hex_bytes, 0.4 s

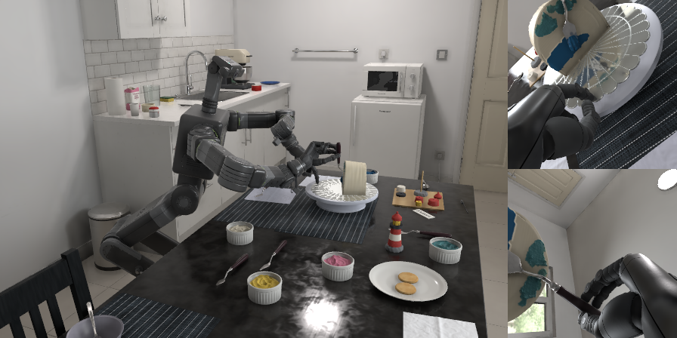R 302 440 1617, 95 -18 -24, 14 -46 88, 8, tips 15 34 124, 24 57 125, 6 58 124, -10 43 56, -22 42 51. L 199 590 1775, 1 100 0, -90 1 43, 0, tips 33 -78 95, 29 -110 121, 6 -40 64, -10 -38 59, -22 -38 54. Base. Camera 664, 0 29 96, 100 2 0

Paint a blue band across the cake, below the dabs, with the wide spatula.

76D6D081E80C7E57F5FFF800800800800800800800800800800800800800800800800800800800800800FFF8008008007FA80E806800800800800800800800800800800800800
